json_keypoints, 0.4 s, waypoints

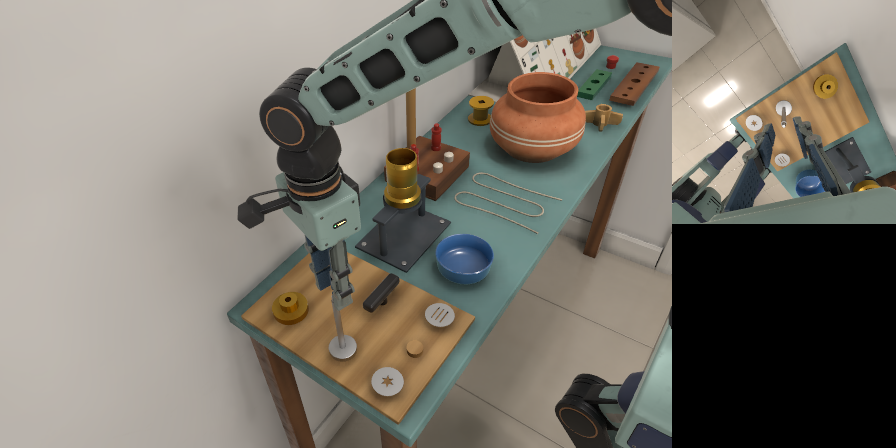R 478 210 168, 0 -1 -100, 95 -30 0, 35. Base. Camera 123 541 724, 52 -52 -67, -77 -63 -11
{"arm": {"points": [478.0, 210.2, 288.4, 451.6, 217.7, 168.4, 504.0, 201.4, 168.4]}, "base": [0.0, 0.0, 0.000]}

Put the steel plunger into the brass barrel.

{"arm": {"points": [478.0, 209.2, 255.8, 451.7, 216.9, 135.8, 504.1, 200.5, 135.8]}}
